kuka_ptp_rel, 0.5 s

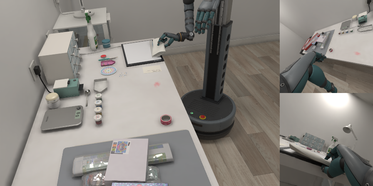R joints -39 13 -24 84 -112 -79 151, 228 -268 762, 72 -40 -57, 33 -52 79, 6, tips 16 31 123, 16 61 124, 6 44 65, -9 40 58, -21 40 53. L joints 86 51 -76 115 60 -84 63, 478 150 1049, 0 0 -100, -100 0 0, 96, tips 15 12 123, 21 -106 124, 4 -106 125, -13 -107 122, -28 -104 102. Torso joints 761. Camera 1471 609 1459, -61 -54 -58, -61 78 -9

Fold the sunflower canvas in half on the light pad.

R: PTP_REL {A1 4.11, A2 -0.51, A3 -3.28, A4 -8.33, A5 -1.73, A6 -8.25, A7 5.76}
R: GRIP(4.9)
R: SET_thumb({thumb_x 0.0, thumb_y 3.1, thumb_z -0.1})
R: SET_index({index_x -0.4, index_y -1.4, index_z 0.4})
R: SET_middle({middle_x 0.1, middle_y -0.2, middle_z 7.1})
R: SET_ring({ring_x -0.4, ring_y -0.5, ring_z 7.2})
R: SET_little({little_x -0.4, little_y -2.1, little_z 6.3})
